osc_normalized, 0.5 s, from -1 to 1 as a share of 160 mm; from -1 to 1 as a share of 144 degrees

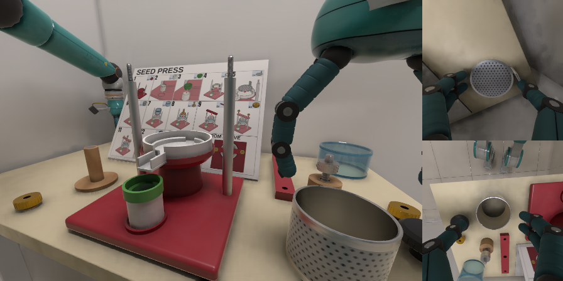R 352 24 115, 0 -1 -100, -26 97 -1, 92, tips 0 -55 145, 12 54 147, -12 54 146. L 474 670 18, 4 -2 -100, 30 95 -1, 87, tips 0 52 146, 12 -52 147, -12 -52 146. Base. Head 34 15. Camera 169 53 173, 80 55 -26, 56 -83 0

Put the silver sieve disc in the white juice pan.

[0.000, 0.000, 0.000, 0.000, 0.000, 0.000, -0.47, 0.000, 0.000, 0.000, 0.000, 0.000, 0.000, 0.000, 0.000, 0.000, 0.001, -0.003, -0.028, 0.001, -0.003, 0.000, -0.25, 0.000, -0.026, 0.000, 0.000, 0.029, -0.002, 0.000, 0.041, 0.000, 0.000, 0.000, 0.000, 0.000, 0.000]
